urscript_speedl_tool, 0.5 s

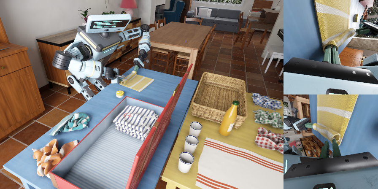R -141 674 1277, 35 59 73, 6 76 -65, 12. L -34 711 1500, -36 59 -73, -55 -76 -34, 4. Base. Camera 740, 2 54 84, 100 -4 0

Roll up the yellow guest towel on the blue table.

speedl(in_tool([0.000, 0.000, 0.000, 0.00, 0.00, 0.00]), a=5) # right
rq_move(227) # right
speedl(in_tool([-0.001, -0.001, 0.000, -0.01, 0.00, 0.00]), a=5) # left
rq_move(212) # left
set_base([0.000, 0.000, 0.000])
